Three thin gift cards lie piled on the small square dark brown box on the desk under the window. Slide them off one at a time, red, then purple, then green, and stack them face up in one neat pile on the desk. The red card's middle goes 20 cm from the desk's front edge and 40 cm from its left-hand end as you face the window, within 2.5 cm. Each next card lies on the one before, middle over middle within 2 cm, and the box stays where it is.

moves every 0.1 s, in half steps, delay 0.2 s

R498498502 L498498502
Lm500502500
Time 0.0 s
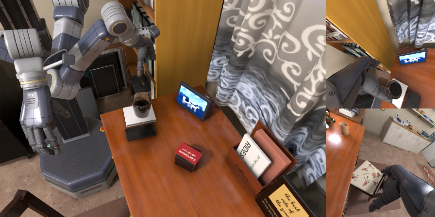C549 R433628340518598503499504400096t515488623i521606624m504606625r487607622l472604602e390626415 L487632417508599486463490408096t515512623i521394624m504394625r487393622l472396602e417631390

Li498500500m500519499r500511501l500502501
Li496500500m500544485r500542494l502524507
Li495500500m502555462r502563467l506554496
Lm502540456r503550448l507561468
Li498500500l505538455
Ll501511465
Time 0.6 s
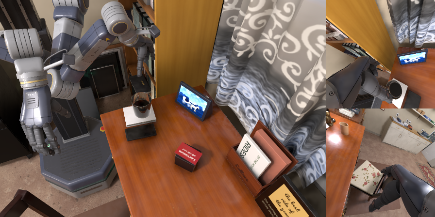C549 R433628340518598503499504400096t515488623i521606624m504606625r487607622l472604602e390626415 L487632417508599486463490408072t515512623i516396624m506455585r490460580l478459586e417631390

Lm500501494l500500486
Lt500499500i500501500m500500495r500500495l500499494
L503500492494496497500t500491501i500509501e495490493
L511502479486490496500t500487501i500511501e490472481
L520506464480484496500t500485501i500515501e485456472
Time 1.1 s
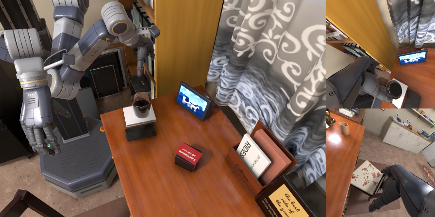C549 R433628340518598503499503400096t515488623i521606624m504606625r487607622l472604602e390626415 L488632416509598483465487407063t515507624i516401625m506457574r490460567l478461560e417631390

L528510451478482495500t500487500i500514500
L533512443478484495500t500487500i500513500
L535514444480484496500t500486500i500512500e506472485
L533516445480482496500t500488500i500512500e506474487
L533518445478482495500t500490500i500512500e509478489
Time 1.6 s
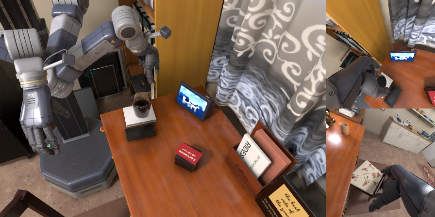C549 R433628340518598503499504400096t515488623i521606624m504606625r487607622l472604602e390626415 L497635402516594469478472406034t515487624i516420625m506457574r490460566l478461560e416621384

L533520445478482497500t500491500i500512500e515482490
L533520445480482498500t500491500i500504500
L530522447480482500500t500492500i500505500
L530524447480482500500t500496500
L530526447480482500500t500500499i500501500
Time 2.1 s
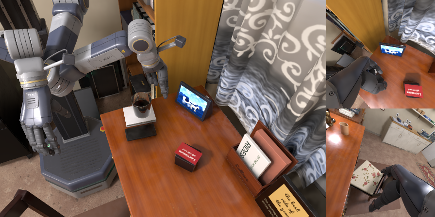C549 R433628340518598503499503400096t515488623i521606624m504606625r487607622l472604602e390626415 L507641387524586455493455411013t515473625i516433625m506457574r490460566l478461560e420616381

L530528449480482500500t500493498i500508498m500500499r500499499l500499499
L530530449480482502500t500501500i499501500m501500500r500499500
L530532449480482502500t500494499i500506498m500500499r500500499
L530534449480482502500t501489497i502511496m500500497r500500497l501500498
L528534449479482504500t500502501i500498501m500500501r500501500l501501501
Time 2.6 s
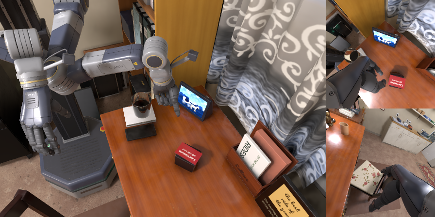C549 R433628340518598503499503400096t515488623i521606624m504606625r487607622l472604602e390626415 L516649372532577445509440421006t515469624i515439625m506457573r490460566l478460559e426613380

L528536451481482504500t500501500i500499501m500500501r500500501l500501500
L526540453481482504500t499507502i498492502m500500502l500500501
L525542459481482504500i499496501
L520540464481480506500
L515536472481482506500
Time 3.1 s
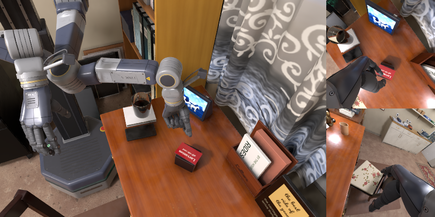C549 R433628340518598503499504400096t515488623i521606624m504606625r487607622l472604602e390626415 L525660358540568438524427436006t515468624i515438625m506457574r490460566l479461559e433611380

L510530481481482506500
L503520490487486507500
L498506498494494503500
hold
hold
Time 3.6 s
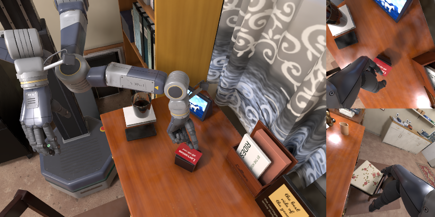C549 R433628340518598503499504400096t515488623i521606624m504606625r487607622l472604602e390626415 L528667353545562435536421450008t515470624i515437626m506457574r490460566l479461559e437611381

hold
hold
hold
L496496504
hold
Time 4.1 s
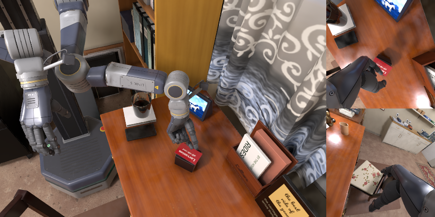C549 R433628340518598503499504400096t515488623i521606624m504606625r487607622l472604602e390626415 L528667353545562435536421450008t515470624i515437626m506457574r490460566l479461559e437611381

hold
L498502500
L500528498
L502552498500500498500
L502548498
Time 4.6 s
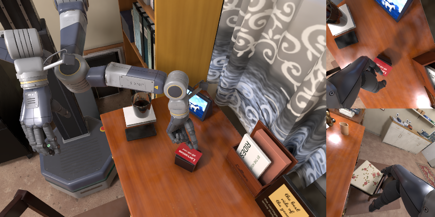C549 R433628340518598503499504400096t515488623i521606624m504606625r487607622l472604602e390626415 L528669353545562435535421450008t515470624i515437626m506457574r490460566l479461559e437612382

L500530500
L498512500
hold
hold
L498500502i499496500
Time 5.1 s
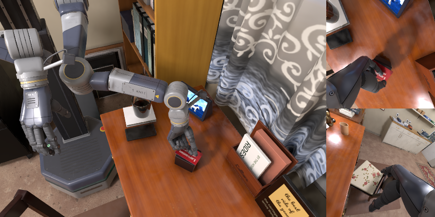C549 R433628340518598503499503400096t515488623i521606624m504606625r487607622l472604602e390626415 L529677353545561435535421450006t515470624i516439625m506457574r490460566l479461559e438616383

Li499496501
L498498502i499495501
L493494505i499494501
L467494522i499494501
L445492538e444518499
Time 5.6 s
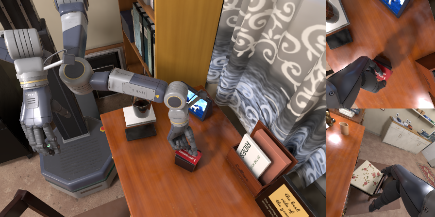C549 R433628340518598503499504400096t515488623i521606624m504606625r487607622l472604602e390626415 L529676353545561435535421449007t515470624i515438625m506457574r490460566l479461559e438615383

L456486529i499496501
L478482516
L471486525498500498500i500501500
L452494545494500497500i500503499
L441502553493500495500
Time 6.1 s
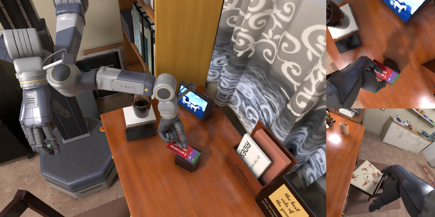C549 R433628340518598503499504400096t515488623i521606624m504606625r487607622l472604602e390626415 L519673360546561435534421450009t515470624i515434626m506457574r490460566l479461559e426618382

R494498501 L441510553491500493500e439538523
L464524536493500495500e461542526
L488536513495500495500e486530518
L509532495496500498500
L516520488
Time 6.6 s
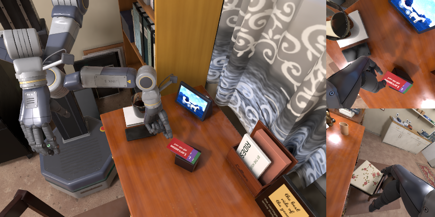C549 R433628340518598503499504400096t515488623i521606624m504606625r487607622l472604602e390626415 L508679370549553431530415456008t515470624i515437625m506457574r490460566l479461559e413626387

L511508491
hold
hold
hold
hold
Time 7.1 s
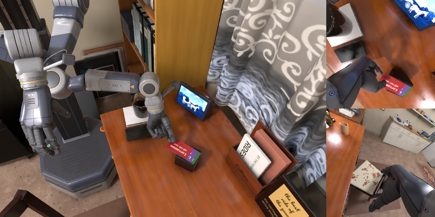C549 R433628340518598503499504400096t515488623i521606624m504606625r487607622l472604602e390626415 L511681368549553431530415456008t515470624i515437625m506457574r490460566l479461559e415627387

L502498498t500496500i500504500
L506498499498502500500
L504498498t500496500i500504500
L500496500500500500500t500496500i500504500
L498482500t500496500i500504500
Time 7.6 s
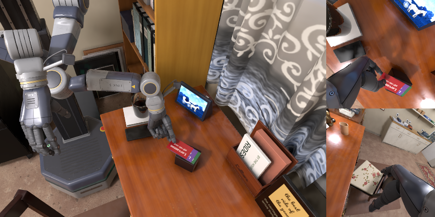C549 R433628340518598503499504400096t515488623i521606624m504606625r487607622l472604602e390626415 L512681368548553430530415457002t515466624i516440625m506457574r490460566l479461559e417627387

L498466498t500496500i500504500
L501456494t500496500i501505500
L505454495t500496500i501505500
L505452495t500496500i501504500
L500454498t500497499i500503499
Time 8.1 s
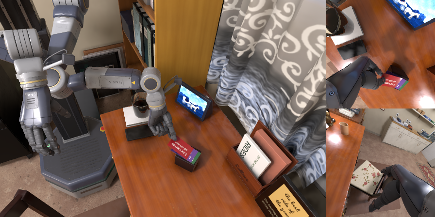C549 R433628340518598503499504400096t515488623i521606624m504606625r487607622l472604602e390626415 L513673367548553430530415456000t515461625i517446626m506457574r490460566l479461559e418623385

L498470500t501493497i501507497m500500498r500500498l500500499
Lt501489495i502511495m500500497r500500497l500500497
Lm500500497l501500497
L498498500m500500497r500500497
Lt501490497m500500497r500500497l501499498
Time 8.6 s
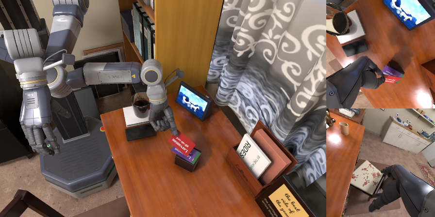C549 R433628340518598503499504400096t515488623i521606624m504606625r487607622l472604602e390626415 L513667366548553430530415456000t515459624i517448625m506457571r490460563l479461557e418620383

Lm500500497l500500498
Lm500500497r500500497l500500498
Lm500500497l500500498
L498498500m500500497r500499497l500499498
hold
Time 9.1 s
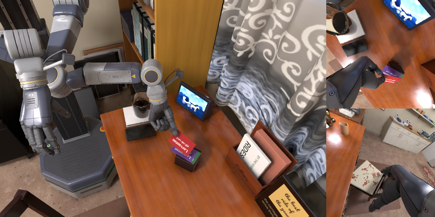C549 R433628340518598503499504400096t515488623i521606624m504606625r487607622l472604602e390626415 L513667366548553430530415456000t515459624i517448625m506457566r491460559l479460554e418620383

Lm500499498l500499498
Lm500499498r499499499
L495494487500498500500
L494486463500494500500
L491484439502492500500t502490496r500499499l500499500e496500502
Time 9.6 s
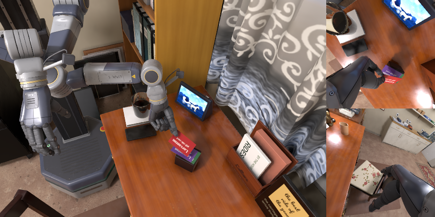C549 R433628340518598503499504400096t515488623i521606624m504606625r487607622l472604602e390626415 L513666365549553430530415457000t515459624i517448625m506456563r490459557l478459551e418620383

L489492420502492502500e502508504
L489516420502490502500
L492542435502490500500e504498498
L493560455502492500500e506502501
L495568477500492502500e509516507
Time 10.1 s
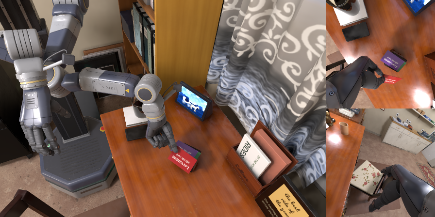C549 R433628340518598503499504400096t515488623i521606624m504606625r487607622l472604602e390626415 L512671345554555436535417458000t515459624i517448625m506456563r490458556l478458551e418620383

L497564494500494502500
L498550502500496500500
L495540505
L491534507
L489532509
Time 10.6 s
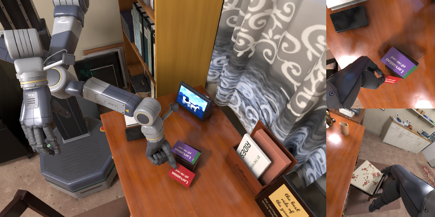C549 R433628340518598503499503400096t515488623i521606624m504606625r487607622l472604602e390626415 L512685343556556439538417459000t515459624i517448625m506456563r490458556l478458551e419624385

L491528509
L493520507
hold
L496500502
hold
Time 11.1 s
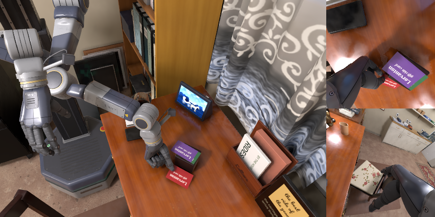C549 R433628340518598503499504400096t515488623i521606624m504606625r487607622l472604602e390626415 L510692345556556439538417459000t515458624i517448625m506456563r490458556l478458551e418627387

hold
L498494502t501495498i500505498
L498490502t501500500i500501500
L498488500t500502500i500499500
L496490504t500503500i500498500
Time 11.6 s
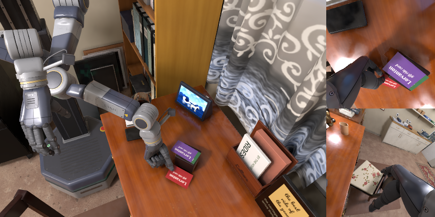C549 R433628340518598503499504400096t515488623i521606624m504606625r487607622l472604602e390626415 L510691345556556439538417459000t515459624i517447625m506456563r490458556l478458551e418627387

L486490518t500504500i500496500
L474488531500502500500t500508500i499492500m500500502r500501502l500501501
L477468525502504500500i499492500m500503504r500503503l501502505e477504505
L492444517504506502500t500505501m500501507r500501506l500501503e496494498
L514428514504508502500m500500504r500501504l501502503
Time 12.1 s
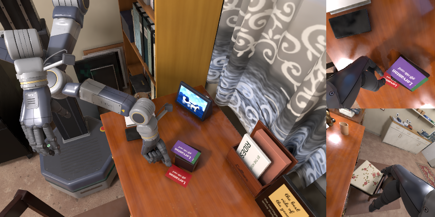C549 R433628340518598503499504400096t515488623i521606624m504606625r487607622l472604602e390626415 L506685350555557438537418457005t515468624i516438625m506457566r490460559l478460554e413628388

L536424516504510502500i499499500m500500503r500500503l501502503
L558438521504510502500t500501500m500500502r500500502
L572458525504508502500m500500502r500500502l500500502
L564482522504508502500m500500502r500500502
L546498516502508502500m500500502r500500502l500500501
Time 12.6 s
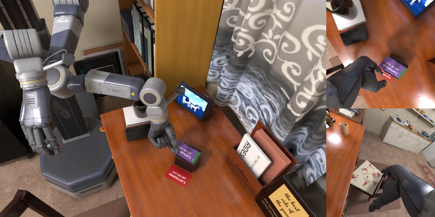C549 R433628340518598503499504400096t515488623i521606624m504606625r487607622l472604602e389626415 L517671354548560436536420452008t515470624i515437625m506457571r490460564l479462558e425621384

L523502509m500500502r500500502l500500502
Lm500500502
Lm500499502
L496498502
hold
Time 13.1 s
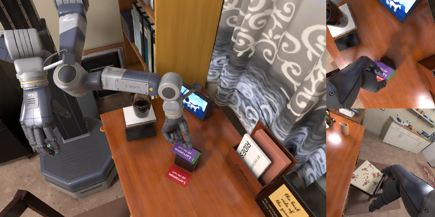C549 R433628340518598503499504400096t515488623i521606624m504606625r487607622l472604602e389626415 L524671356545561435535421450008t515470624i515437625m507457573r490460566l478461560e432619384

hold
L498500502
hold
hold
hold
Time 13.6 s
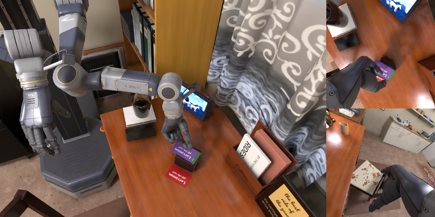C549 R433628340518598503499504400096t515488623i521606624m504606625r487607622l472604602e389626415 L524671356545561435535421450008t515470624i515437625m507457574r490460566l478461560e432619384

L500512498502502500500
L505526495
L504526496
L498518500
L483506510
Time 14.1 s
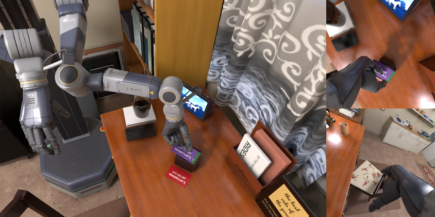C549 R433628340518598503499504400096t515488623i521606624m504606625r487607622l472604602e389626415 L525676355545562435535421449008t515470624i515437625m507457574r490460566l478461560e434621385

L472496519
L478488516
L487480509
L475482523496500498500
L454490545495500495500
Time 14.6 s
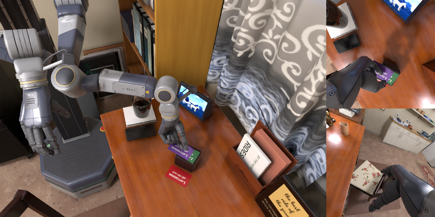C549 R433628340518598503499504400096t515488623i521606624m504606625r487607622l472604602e389626415 L521675358545562435535421449008t515470624i515437625m507456574r490460566l478461560e429622384

L441502555493500495500
L444510552491500495500
L466526534493500495500
L490538513495500495500
L509532495496500498500
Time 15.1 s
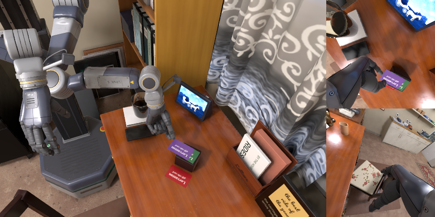C549 R433628340518598503499503400096t515488623i521606624m504606625r487607622l472604602e389626415 L509676369547555431531416455008t515470624i515437625m507456574r490460566l478461560e415628388

L516518488
L511508493
hold
hold
hold
